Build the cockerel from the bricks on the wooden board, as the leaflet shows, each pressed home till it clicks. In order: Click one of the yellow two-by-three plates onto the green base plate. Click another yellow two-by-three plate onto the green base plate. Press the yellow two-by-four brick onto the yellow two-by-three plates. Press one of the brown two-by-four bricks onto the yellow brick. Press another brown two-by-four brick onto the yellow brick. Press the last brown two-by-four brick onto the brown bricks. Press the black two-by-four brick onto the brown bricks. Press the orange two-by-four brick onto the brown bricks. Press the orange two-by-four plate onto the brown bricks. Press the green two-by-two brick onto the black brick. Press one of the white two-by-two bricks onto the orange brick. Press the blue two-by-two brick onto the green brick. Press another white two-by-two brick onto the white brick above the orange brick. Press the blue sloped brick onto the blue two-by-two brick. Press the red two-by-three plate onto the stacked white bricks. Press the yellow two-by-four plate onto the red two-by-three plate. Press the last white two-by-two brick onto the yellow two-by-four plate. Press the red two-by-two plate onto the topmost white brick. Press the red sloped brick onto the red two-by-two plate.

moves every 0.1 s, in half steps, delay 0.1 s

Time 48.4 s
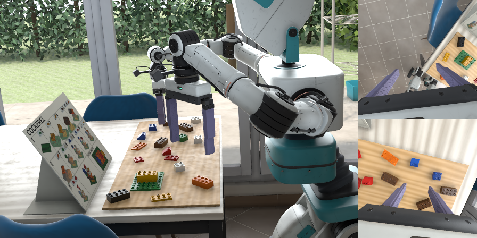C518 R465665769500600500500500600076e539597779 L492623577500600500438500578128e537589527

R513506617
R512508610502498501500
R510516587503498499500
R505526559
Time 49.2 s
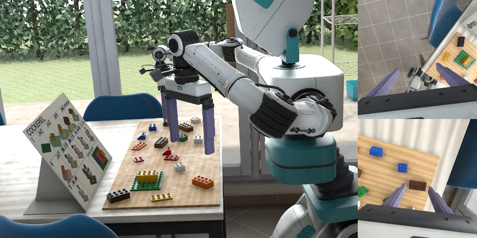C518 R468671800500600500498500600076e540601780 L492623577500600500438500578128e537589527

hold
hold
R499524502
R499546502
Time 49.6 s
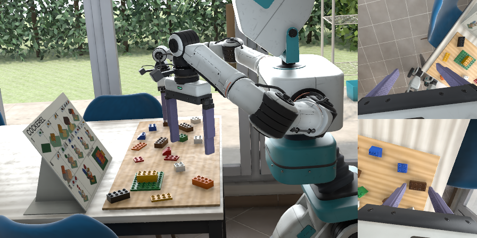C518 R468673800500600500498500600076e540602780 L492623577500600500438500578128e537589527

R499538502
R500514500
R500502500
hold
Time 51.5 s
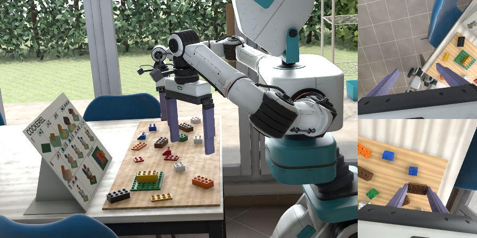C518 R466668784500600501499499600063e541599780 L492623577500600500438500578128e537589527

R484494371498502499500
R484494371498504499500
R483494368e462476473
R483494368
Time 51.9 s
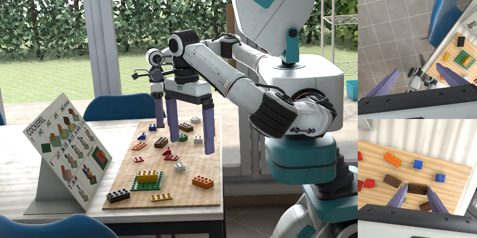C518 R463667759500600501501499600063e537597777 L492623577500600500438500578128e537589527

R484494371498502499500
R484496371
R482494370497502501500
R482494370e444480439
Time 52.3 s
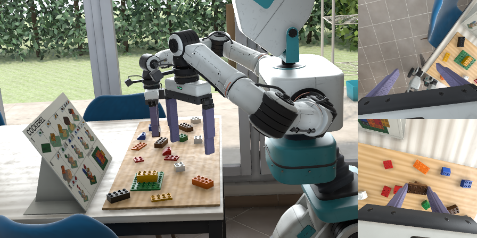C518 R460665729500600501502499600063e526592768 L492623577500600500438500578128e537589527

R484494371500502500500e444478428
R484494371e446482422
R482494370497502501500e449488417
R481494372497504501500
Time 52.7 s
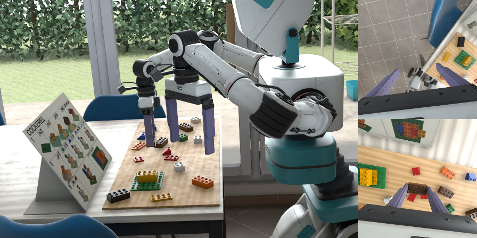C518 R456664700500600501504499600063e513588752 L492623577500600500438500578128e537589527

R481494372
R482494375
R485496378499502502500
R487502392
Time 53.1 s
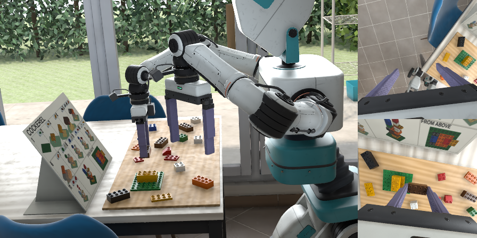C518 R453663672501600500506499600063e504587730 L492623577500600500438500578128e537589527

R488510412
R490518437
R493522465
R496520485
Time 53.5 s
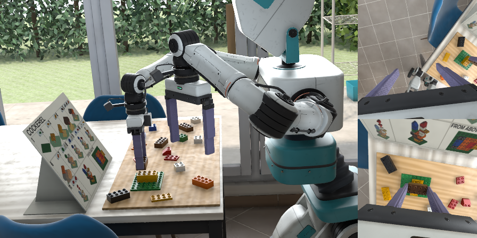C518 R451666654500600500507500600063e500592710 L492623577500600500438500578128e537589527

R497512497
hold
R501502503500502500500
hold
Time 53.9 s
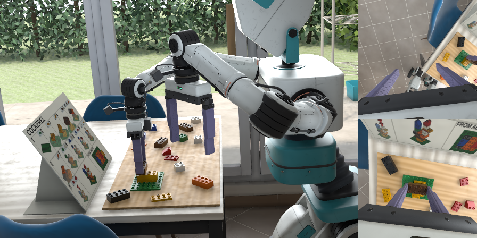C518 R451668653500600500507500600063e500592710 L492623577500600500438500578128e537589527

hold
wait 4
R498502499
R498506499
R500506500
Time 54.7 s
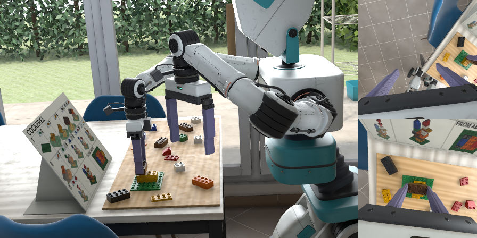C518 R451668653500600500507500600063e499593710 L492623577500600500438500578128e537589527

R500504500
R500504500
R500506500
R502508501
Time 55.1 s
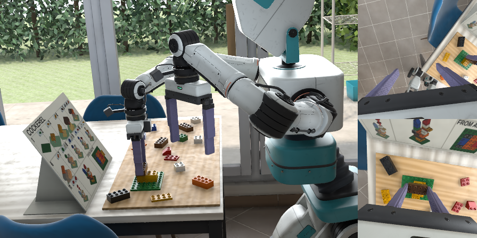C518 R451669653500600500507500600063e499593710 L492623577500600500438500578128e537589527

R502508501
R502512501
R502514501501498498500
R502518501
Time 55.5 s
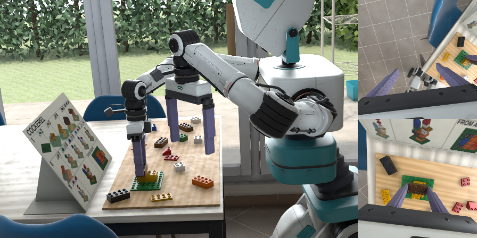C518 R451670653499600500507500600063e499593710 L492623577500600500438500578128e537589527

R502520501501500498500
hold
hold
R502508501
R500502500
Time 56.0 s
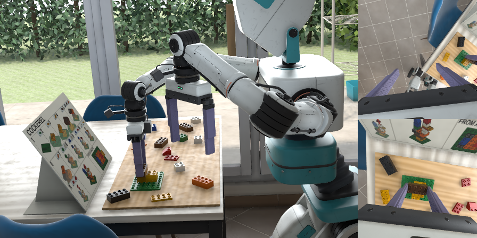C518 R451670653500600500507500600063e499594710 L492623577500600500438500578128e537589527

R500500500500500500500
hold
hold
R500500500500500500513
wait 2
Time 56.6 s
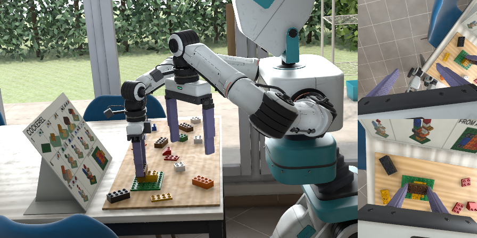C518 R451670653500600500507500600066e499594710 L492623577500600500438500578128e537589527

hold
R500496500
R500474500
R501454507
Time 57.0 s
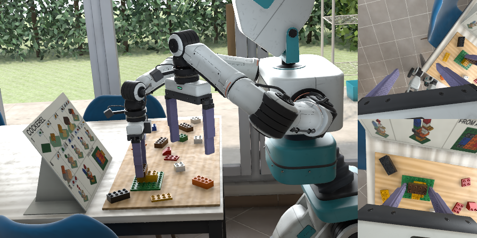C518 R451670653500600500507500600076e499594710 L492623577500600500438500578128e537589527

R508456543500504500500
R515468582500508500500e516466579
R518484610500512500500e526470602
R521498622500512500500
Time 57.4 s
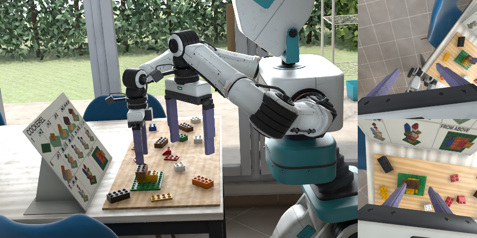C518 R452661663499600500510500600076e502587719 L492623577500600500438500578128e537589527

R522508625501512498500
R522510627501514498500
R522510627501514498500
R522508627501512498500
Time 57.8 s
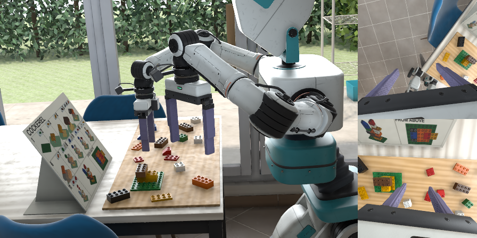C518 R456662690499600500520501598076e509586744 L492623577500600500438500578128e537589527

R522508625501512498500e556508578
R522510625501512498500e559510571
R521514618501512498500e554518562
R519520604501510498500e548520551
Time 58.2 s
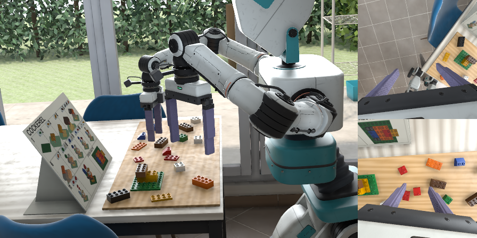C518 R462664722500600499530501595076e525589766 L492623577500600500438500578128e537589527

R513526575503508499500
R508530547
R503524523502502501500
R499512506
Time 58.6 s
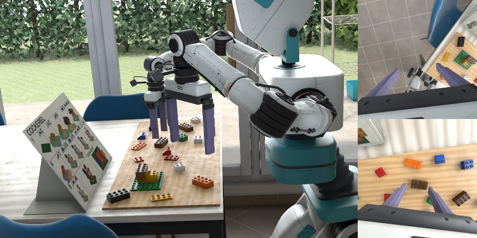C518 R464670737500600500535500594076e530593772 L492623577500600500438500578128e537589527

R500504500
hold
hold
R500526500
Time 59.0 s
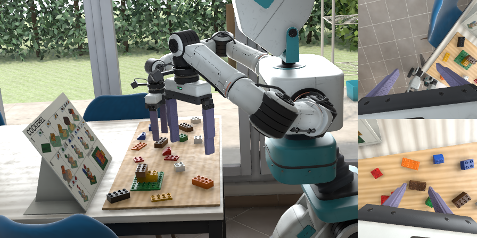C518 R464671737499600500535500594076e530593772 L492623577500600500438500578128e537589527

R498546499
R498536499
R500516500
R500504500500500500500
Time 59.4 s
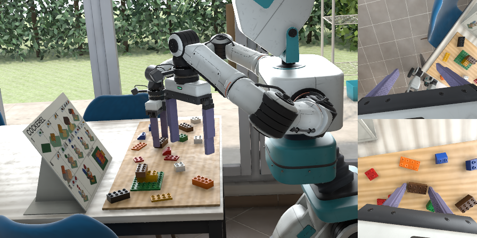C518 R464678737500600500535500594076e529595772 L492623577500600500438500578128e537589527

hold
hold
R500500500500500500460
R500500500500500500460
R500500500500500500460
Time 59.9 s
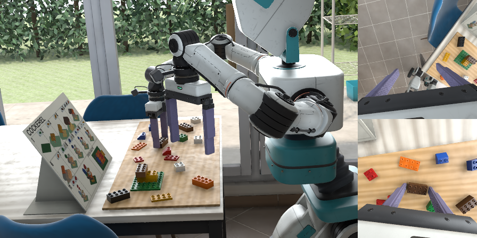C518 R464678737500600500535500594076e529596772 L492623577500600500438500578128e537589527

hold
R500500500500500500460
R500500500500500500490
R500496500500500500490
R501482498500500500490
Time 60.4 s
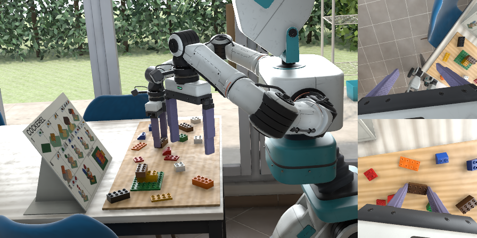C518 R464678737500600500535500594063e529596772 L492623577500600500438500578128e537589527

R499466493
R498458464500496500500
R496458433500494500500
R493466405501492498500e461470455
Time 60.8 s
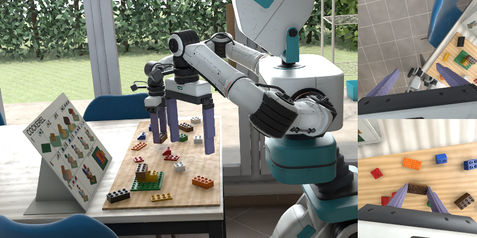C518 R464672734500600500534500594063e528593771 L492623577500600500438500578128e537589527

R492474388500488500500e451470442
R490480381500488500500e449476437
R493482379498488499500e449478430
R492482381498488499500e453484427
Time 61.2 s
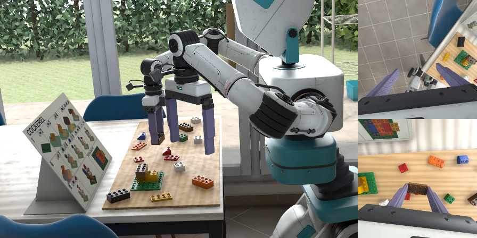C518 R462666710500600501527499596063e518587758 L492623577500600500438500578128e537589527

R490482381499488502500e455490422
R491482379497488501500e460488415
R490482381497488501500e464492411
R492484386499488502500
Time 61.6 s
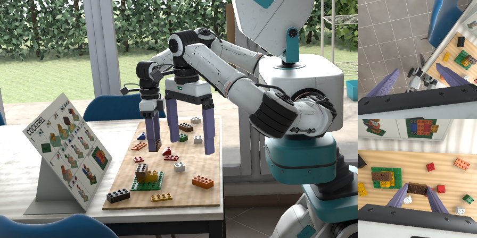C518 R461661680500600500516500599063e506583735 L492623577500600500438501578128e537589527

R494490393500490500500
R492498407498492499500
R492506427497492501500
R496514455
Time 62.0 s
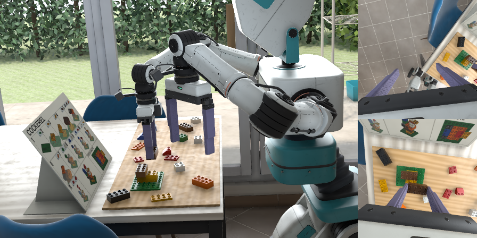C518 R459660657501600500509500600063e502585717 L492623577500600500438500578128e537589527

R499520478499498502500
R499516493
R498508499
R500502500
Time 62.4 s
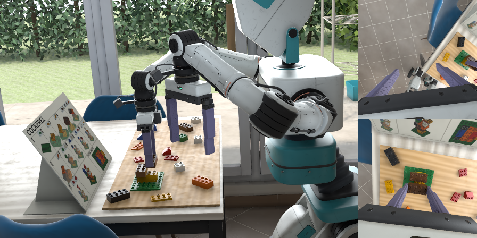C518 R459663653500600500507500600063e501587714 L492623577500600500438500578128e537589527

hold
hold
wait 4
R500510500
R500522500
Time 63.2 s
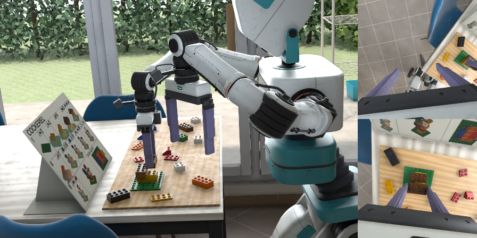C518 R459663653500600500507500600063e501587714 L492623577500600500438500578128e537589527

R500524500
R500518500
R497514501
R497510501
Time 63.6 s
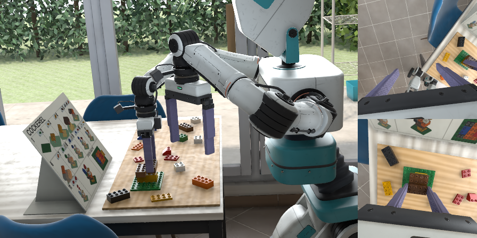C518 R459667653500600500507500600063e501589714 L492623577500600500438500578128e537589527

R498506499
R500504500
R500504500
R500506500
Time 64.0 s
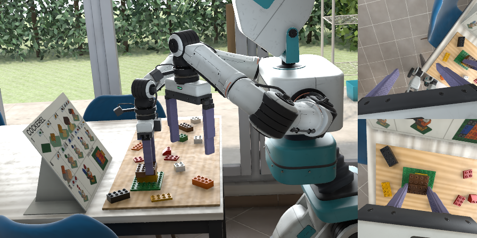C518 R459669653500600500507500600063e500590714 L492623577500600500438500578128e537589527

R500506500
R502508501
R502512501
R502514501
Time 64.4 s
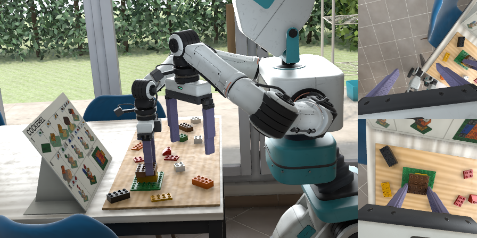C518 R459670653500600500507500600063e500590715 L492623577500600500438500578128e537589527

R502518501501500498500
R502516501
R502516501
R502514501
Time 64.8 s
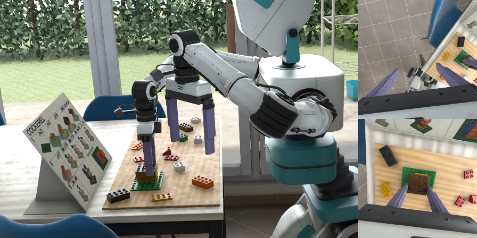C518 R459670653500600500507500600063e500591714 L492623577500600500438500578128e537589527

R502508501
R500502500
R500500500
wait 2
R500500500500500500513
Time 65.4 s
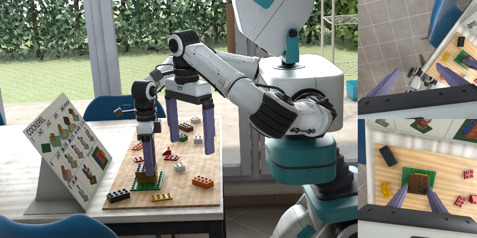C518 R459670653500600500507500600063e500591714 L492623577500600500438500578128e537589527

hold
hold
hold
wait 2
R500486500
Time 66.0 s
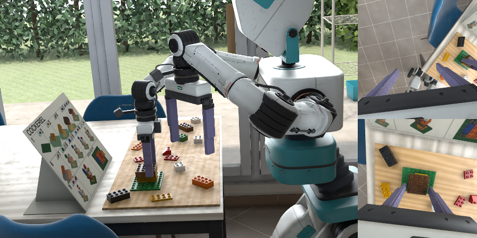C518 R459670653500600500507500600076e500591714 L492623577500600500438500578128e537589527

R502464501
R506452522500496500500
R514458563500490500500
R524474597500486500500
